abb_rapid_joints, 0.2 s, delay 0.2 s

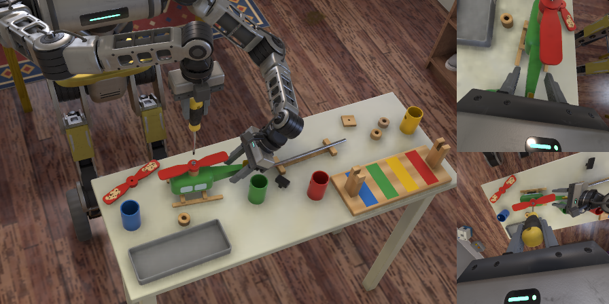R joints 109 -13 -84 56 -76 102 -109, 426 125 327, 0 0 -100, -1 100 0, 33. L joints 30 46 -27 87 -89 89 -77, 437 230 65, -7 -64 -77, -99 11 0, 50. Torso joints 403. Base. Camera 1232 -174 1308, -55 27 -79, 36 93 7
T_ROB_R: MoveAbsJ [109.2,-13.2,-83.6,55.8,-75.5,102.0,-108.9], vmax, fine, tool0;
T_ROB_R: g_MoveTo 32.6;
T_ROB_L: MoveAbsJ [30.1,45.8,-27.4,87.1,-88.8,89.4,-77.4], vmax, fine, tool0;
T_ROB_L: g_MoveTo 50.3;
Set_torso [402.5];
Set_base [0.0,0.0,0.0];

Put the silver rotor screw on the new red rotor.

T_ROB_R: g_MoveTo 22.7;
T_ROB_L: MoveAbsJ [30.1,45.9,-27.4,87.2,-88.8,89.4,-77.3], vmax, fine, tool0;
T_ROB_L: g_MoveTo 12.7;
Set_base [-0.1,0.0,0.0];
